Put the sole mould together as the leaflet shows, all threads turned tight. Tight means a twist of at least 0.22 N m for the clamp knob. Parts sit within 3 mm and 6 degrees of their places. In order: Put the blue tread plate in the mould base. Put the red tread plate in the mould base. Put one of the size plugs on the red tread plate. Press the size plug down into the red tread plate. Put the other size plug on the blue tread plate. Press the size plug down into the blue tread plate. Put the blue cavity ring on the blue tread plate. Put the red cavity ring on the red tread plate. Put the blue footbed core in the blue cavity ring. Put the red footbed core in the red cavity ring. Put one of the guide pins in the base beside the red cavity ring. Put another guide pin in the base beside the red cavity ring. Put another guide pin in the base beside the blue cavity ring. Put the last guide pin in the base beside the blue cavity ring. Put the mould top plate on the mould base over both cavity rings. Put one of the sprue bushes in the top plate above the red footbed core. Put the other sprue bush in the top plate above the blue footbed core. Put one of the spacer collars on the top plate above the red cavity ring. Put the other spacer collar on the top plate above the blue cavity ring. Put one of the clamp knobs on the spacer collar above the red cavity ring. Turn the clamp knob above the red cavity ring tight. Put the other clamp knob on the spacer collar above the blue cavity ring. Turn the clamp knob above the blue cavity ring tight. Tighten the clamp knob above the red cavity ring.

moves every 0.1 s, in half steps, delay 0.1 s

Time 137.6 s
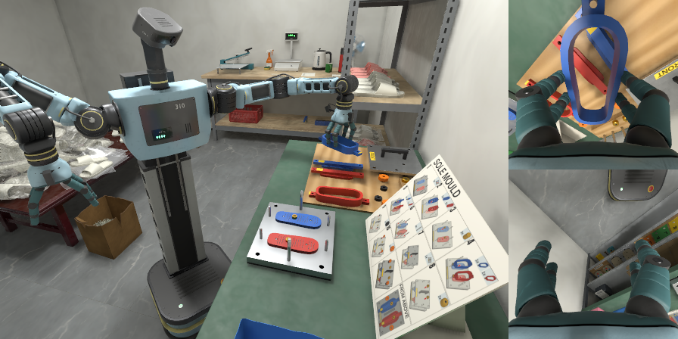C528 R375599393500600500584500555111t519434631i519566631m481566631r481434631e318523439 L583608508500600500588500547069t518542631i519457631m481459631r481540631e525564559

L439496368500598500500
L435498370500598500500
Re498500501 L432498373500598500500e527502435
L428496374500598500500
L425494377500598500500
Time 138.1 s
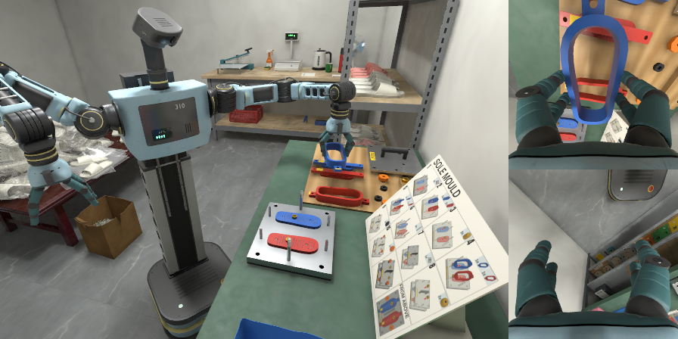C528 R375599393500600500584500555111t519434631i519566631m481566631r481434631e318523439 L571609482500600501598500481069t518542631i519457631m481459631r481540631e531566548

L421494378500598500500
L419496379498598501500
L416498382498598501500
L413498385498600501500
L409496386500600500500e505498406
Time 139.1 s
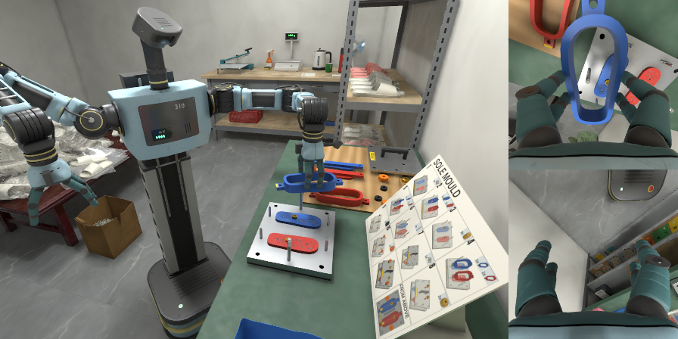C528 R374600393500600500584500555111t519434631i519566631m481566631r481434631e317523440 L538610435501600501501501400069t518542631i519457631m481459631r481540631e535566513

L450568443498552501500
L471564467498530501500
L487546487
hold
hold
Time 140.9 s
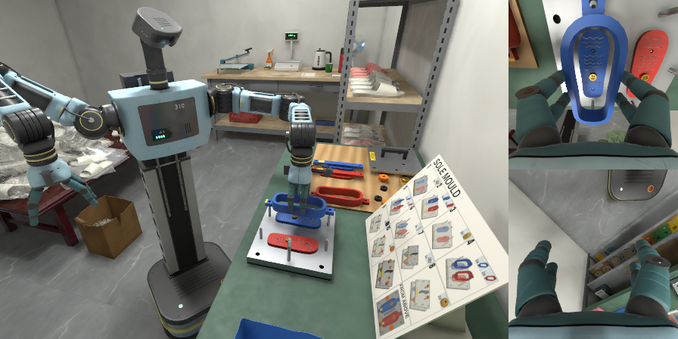C528 R374600393500600500584500555111t519434631i519566631m481566631r481434631e317523440 L530622425500600500471500404069t518542631i519457631m481459631r481540631e532571502

hold
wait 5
L498500501
L498504501
L500508500
L501510502501500502500
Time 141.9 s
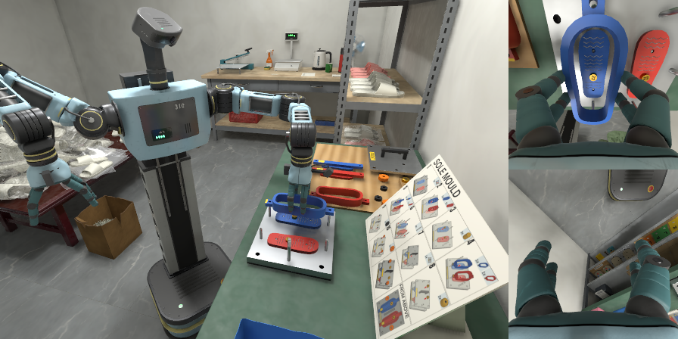C528 R374600393500600500584500555111t519434631i519566631m481566631r481434631e317523440 L530623425500600500471500404069t518542631i519457631m481459631r481540631e532571502

L501510502
L499512503
L499512503
L499512503
L499512503
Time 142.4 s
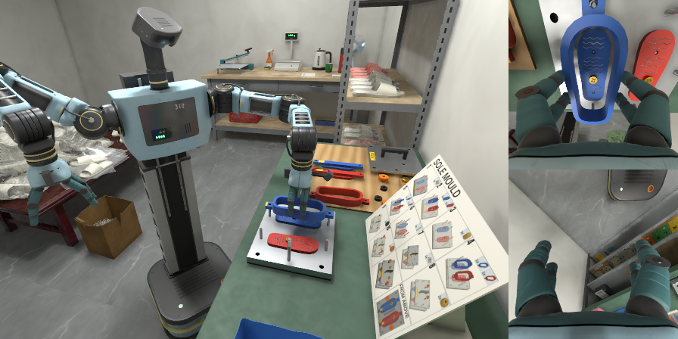C528 R374600393500600500584500555111t519434631i519566631m481566631r481434631e317523440 L530626425499600501471500404069t518542631i519457631m481459631r481540631e532572502

L499512503
L499512503
L499512503
L499512503
L501512502
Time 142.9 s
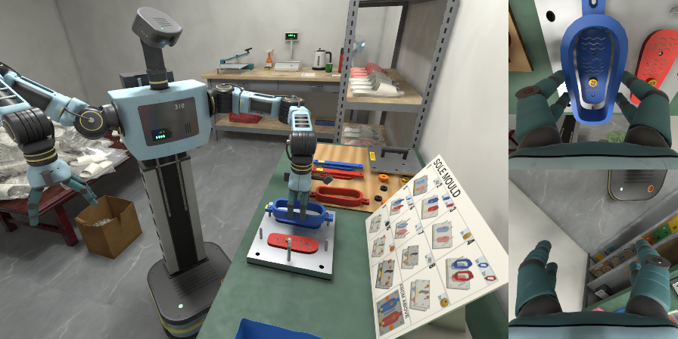C528 R374600393500600500584500555111t519434631i519566631m481566631r481434631e317523440 L530628425500600501471500404069t518542631i519457631m481459631r481540631e532573502

L501512502
L499512503
L499512503
L499512503
L499514503
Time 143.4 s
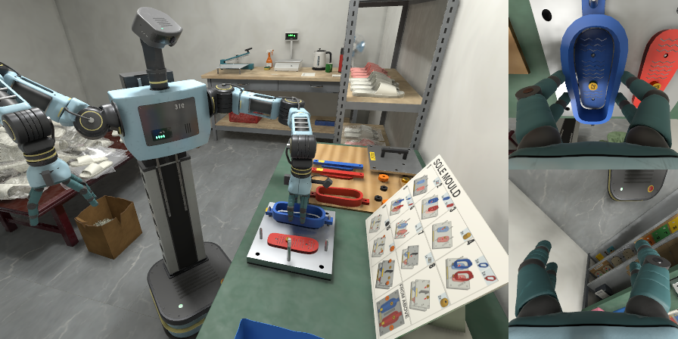C528 R374600393500600500584500555111t519434631i519566631m481566631r481434631e317523440 L530632425500600501471500404069t518542631i519457631m481459631r481540631e531574502

L499514503
L499514503
L499512503
L499508503
hold
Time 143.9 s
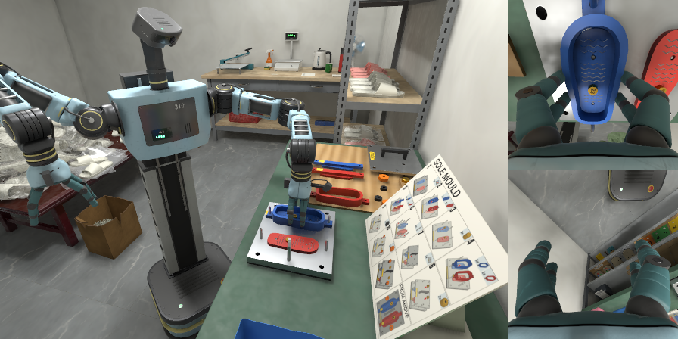C528 R374600393500600500584500555111t519434631i519566631m481566631r481434631e317523440 L530635425500600501471500404069t518542631i519457631m481459631r481540631e531575502

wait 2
Lt500480498i500533494m500531494r500470494
L499500503t500493500i500511500m500511500r500490500
Lt500501500i500499500m500499500r500501500
L499494503t500503500i500497500m500497500r500503500
L499474503t500505500i500495500m500495500r500505500
L501446504t500508500i500491500m500491500r500510500
L507406517i500493500
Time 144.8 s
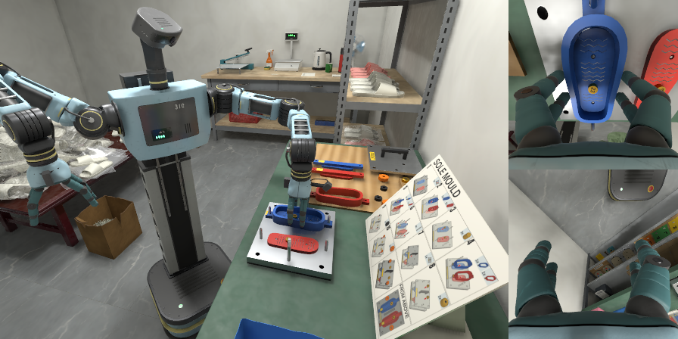C528 R374600393500600500584500555111t519434631i519566631m481566631r481434631e317523440 L530633425500600501471500404078t518547631i519453631m481455632r481544632e531575502

L520382536t500503500i500498499m500495499r500506499
L542388571
L563416604i500501500
L586452624500500500500
L606478628
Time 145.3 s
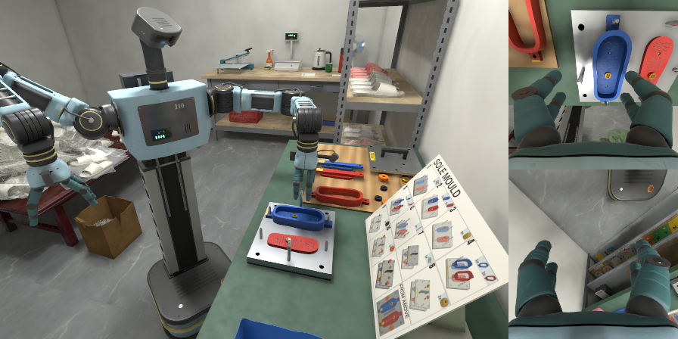C528 R374600393500600500584500555111t519434631i519566631m481566631r481434631e317523440 L537614436500600500471500404086t518551631i519449631m481449631r481551631e534568510

L627492615
L639502598
L640530577
L628562560
L597592540
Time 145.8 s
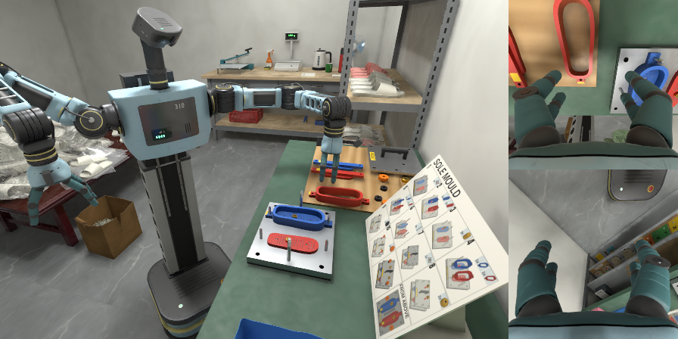C528 R374599393500600500584500555111t519434631i519566631m481566631r481434631e317523439 L562614456499600500471499404087t518551631i519449631m481449631r481551631e535567527

L563604526e499520496
L531594513
L513570506499500496500
L503542503
hold
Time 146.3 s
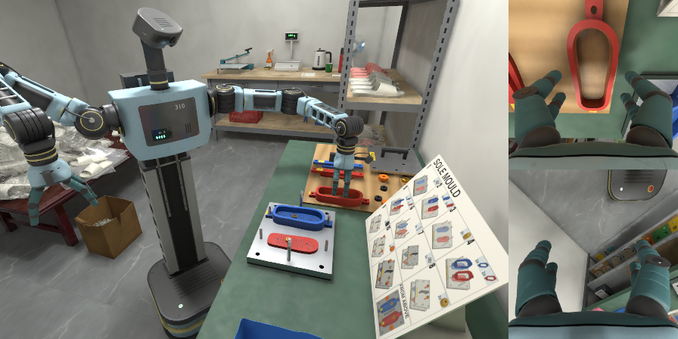C528 R374599393500600500584500555111t519434631i519566631m481566631r481434631e317523440 L573632460499600500471500404087t518551631i519449631m481449631r481551631e535571526

hold
hold
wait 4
L497498499
hold
hold
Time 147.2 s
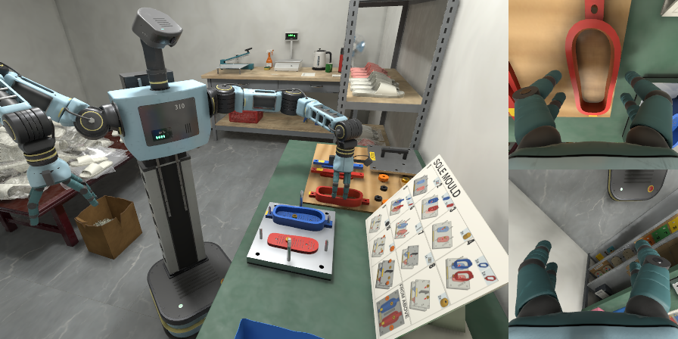C528 R374599393500600500584500555111t519434631i519566631m481566631r481434631e317523440 L573633460500600500471500404087t518551631i519449631m481449631r481551631e535572527

hold
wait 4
L499514503
L497528503
L497536503
L499534503
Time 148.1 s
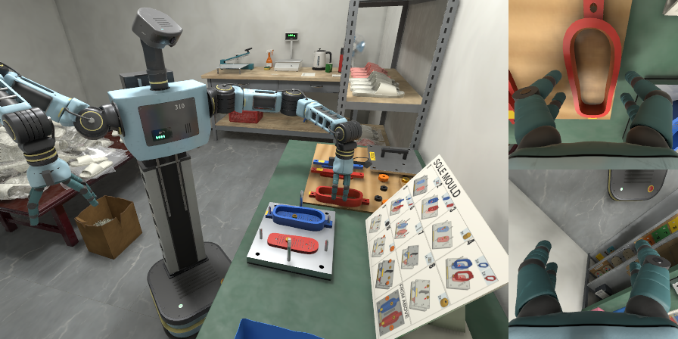C528 R374599393500600500584500555111t519434631i519566631m481566631r481434631e317523440 L573636460500600500471500404087t518551631i519449631m481449631r481551631e535572526

L499524503
hold
hold
hold
hold
Lt500488500i500511500m500513500r500487500
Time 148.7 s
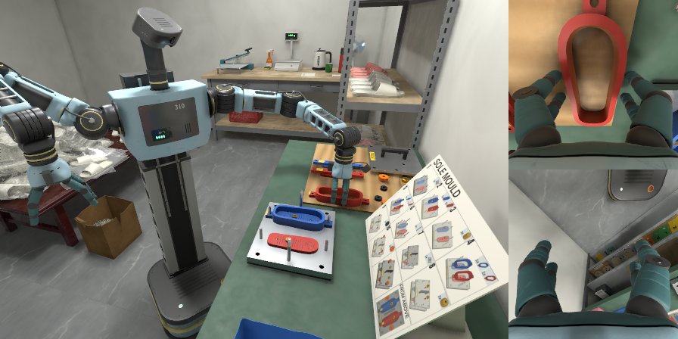C528 R374599393500600500584500555111t519434631i519566631m481566631r481434631e317523440 L573640460500600500471500404087t518551631i519449631m481449631r481551631e535574526

hold
Lt500489500i500511500
Lt500502500i500499500
Lt500494500i500508500m500509500r500491500
Lt500482498i500526497m500526497r500475497
Lt500471495i500542491m500540490r500460490
Lt500470494i500545488m500544487r500457487
L498486501
L498464501
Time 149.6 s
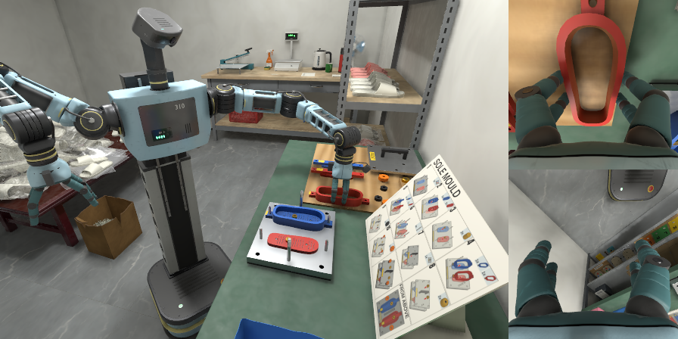C528 R374599393500600500584500555111t519434631i519566631m481566631r481434631e317523440 L573640460500600500471500404069t518542631i519456631m481459631r481540631e535574526

L496428495r500459488
L492390488
L482364470
L470358447
L456378415
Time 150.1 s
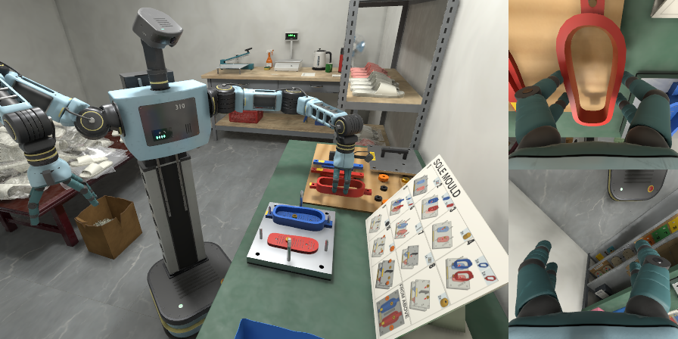C528 R375599393500600500584500555111t519434631i519566631m481566631r481434631e317523440 L572626458500600500471500404069t518541631i519456631m481459631r481539631e535570526

L443412388
L431446369
L420472362
L409486361
L399494369
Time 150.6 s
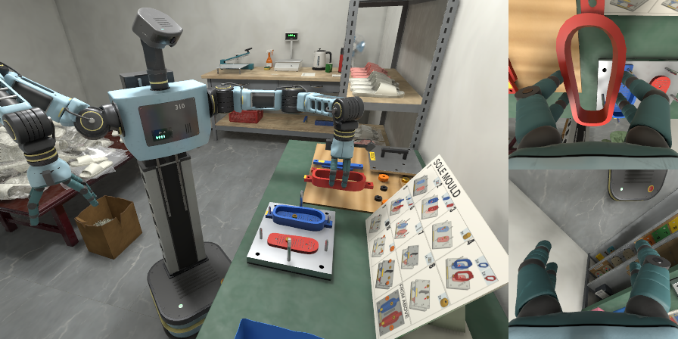C528 R374600393500600500584500555111t519434631i519566631m481566631r481434631e317523440 L562610437500600500471500404069t518541631i519456631m481459631r481539631e534566508

L389496376
L379498385
L373504394
L370516401
L383536416
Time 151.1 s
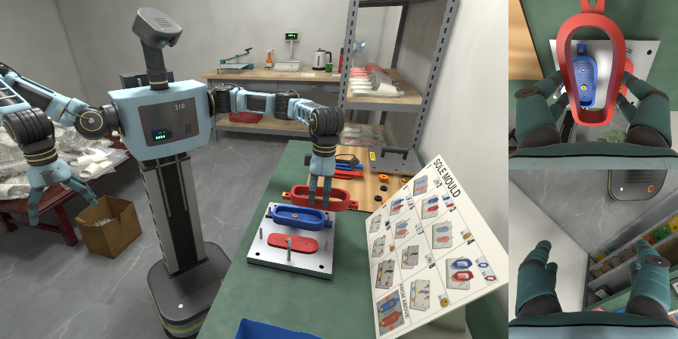C528 R374600393500600500584500555111t519434631i519566631m481566631r481434631e317523440 L540610412500600500472500404069t518541631i519456631m481459631r481539631e525565487

L406558436
L438566459
L466562479
L486542494
L496524501
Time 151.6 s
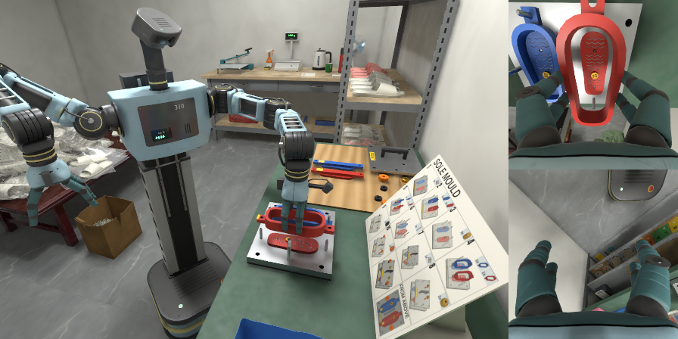C528 R374600392500600500584500555111t519434631i519566631m481566631r481434631e317523440 L523620399500600500471500404069t518541631i519456631m481459631r481539631e516569476

hold
L499500503
hold
hold
hold
hold
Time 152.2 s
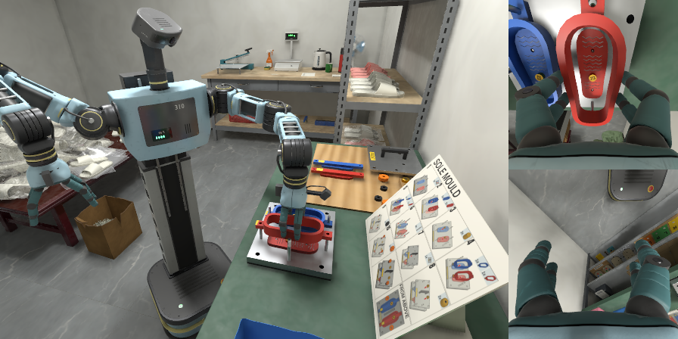C528 R374600393500600500584500555111t519434631i519566631m481566631r481434631e317523440 L522623398500600500471500404069t518541631i519456631m481459631r481539631e516570475

L502496506
hold
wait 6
L499500504
L499504503
L499508503
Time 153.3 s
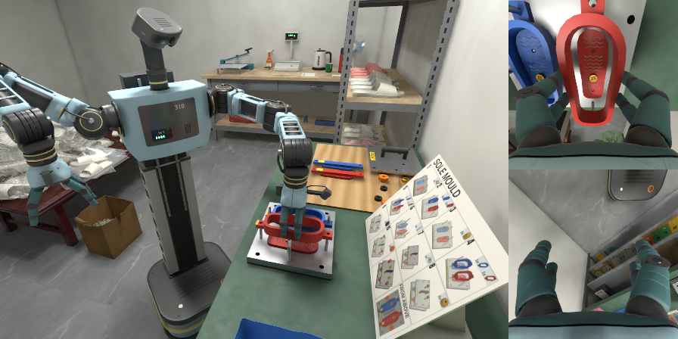C528 R374600393500600500584500555111t519434631i519566631m481566631r481434631e317523440 L523623399500600500471500404069t518541631i519456631m481459631r481539631e516571476

L499510503501500502500
L499510503
L499510503
L499510503
L499512503
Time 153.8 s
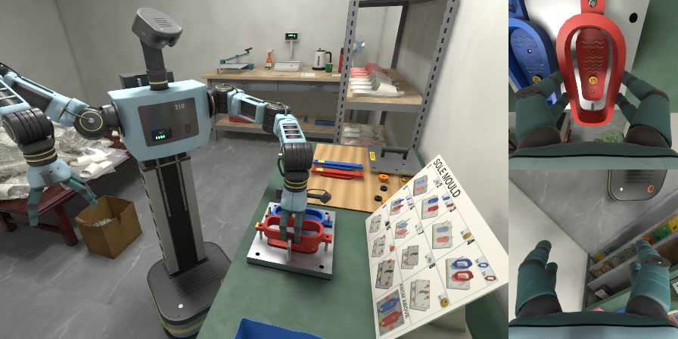C528 R374600393500600500584500555111t519434631i519566631m481566631r481434631e317523440 L522626399499600500471500404069t518541631i519456631m481459631r481539631e516572475

L499512504
L499512504
L501512504
L501512502
L499514503
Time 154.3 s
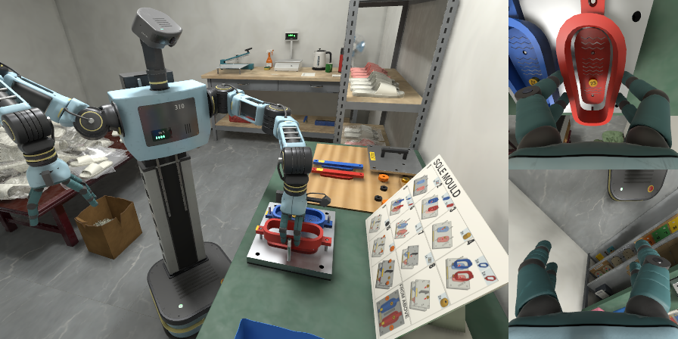C528 R374600393500600500584500555111t519434631i519566631m481566631r481434631e317523440 L522629399499600500471500404069t518541631i519456631m481459631r481539631e516573475

L499512503
L499512504
L499512504
L499512504
L499512504
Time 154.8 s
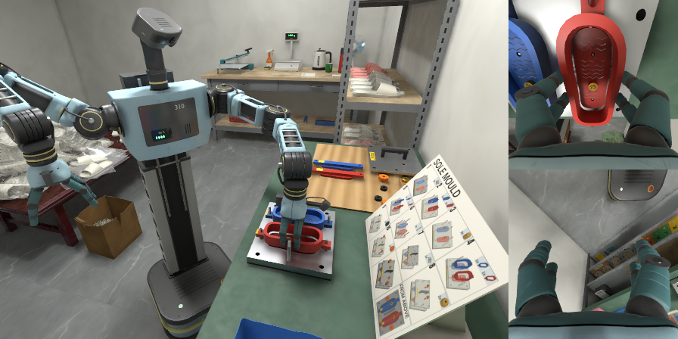C528 R374600393500600500584500555111t519434631i519566631m481566631r481434631e317523440 L522632399499600500471500404069t519541631i519456631m481459631r481539631e515574475

L499512503
L501514502
L501512502
L499512504
L499508504
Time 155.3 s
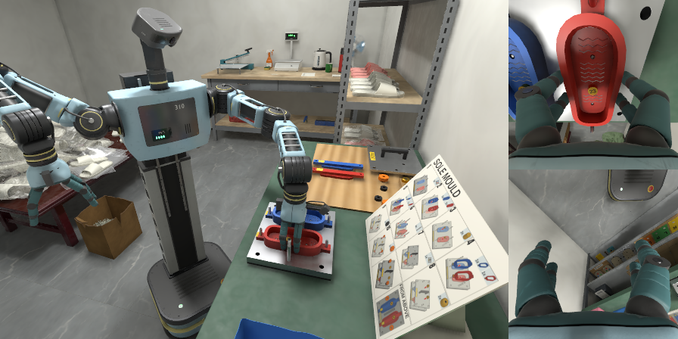C528 R374600393500600500584500555111t519434631i519566631m481566631r481434631e317523440 L522635399499600500471500404069t518541631i519456631m481459631r481539631e515576475

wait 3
Lt500478497i500535494m500534493r500468493
Lt500493500i500512500m500512499r500489499
L499500504t500501500i500499500m500499500r500501500
L501498504t500503500i500497500m500497500r500503500
L501486504t500505500i500495500m500495500r500505500
L501476502t500509500i500490500m500491500r500511500
L499468503i500493500
